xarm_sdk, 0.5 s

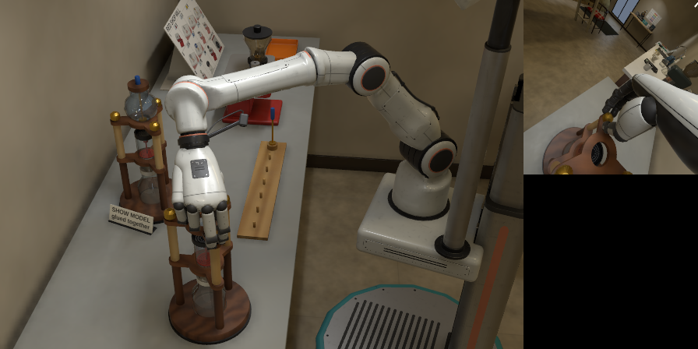R 411 552 326, 0 -1 -100, -56 83 -1, 17, tips 18 45 176, 34 81 178, 9 85 178, -14 59 80, -31 59 72. Base. Camera -102 1466 1244, 32 -74 -59, -92 -40 -1
arm.set_servo_cartesian([411.3, 551.5, 325.6, -179.5, -0.6, -145.7])
arm.set_gripper_position(103)
arm.move_thumb(17.9, 45.3, 176.4)
arm.move_index(34.5, 81.3, 177.9)
arm.move_middle(9.1, 84.9, 177.9)
arm.move_ring(-14.3, 59.2, 79.9)
arm.move_little(-31.0, 59.2, 72.4)
base.move(0.0, 0.0, 0.0)

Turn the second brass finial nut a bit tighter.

arm.set_servo_cartesian([412.4, 550.7, 325.3, -179.2, -0.4, -165.1])
arm.set_gripper_position(5)
arm.move_thumb(27.1, 78.3, 164.3)
arm.move_index(30.6, 66.2, 172.1)
arm.move_middle(8.1, 68.1, 169.9)
arm.move_ring(-14.1, 61.0, 78.9)
arm.move_little(-30.4, 58.9, 72.1)
base.move(0.1, 0.1, 0.0)
